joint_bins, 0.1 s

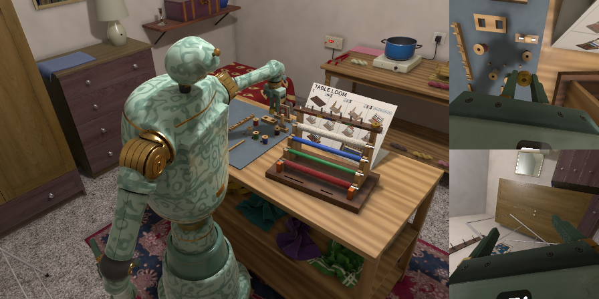R joints 1 37 -108 54 -83 109 -144, -229 -271 786, -80 45 40, -14 52 -85, 110. L joints -43 44 72 98 111 -132 -105, 119 672 950, 0 1 -100, 90 -44 0, 27. Torso joints 349. Base. Camera 627 -808 1767, -40 73 -56, 90 44 -7

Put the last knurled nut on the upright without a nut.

128 128 128 128 128 128 128 255 117 136 133 138 141 127 151 2 128 128 128 128
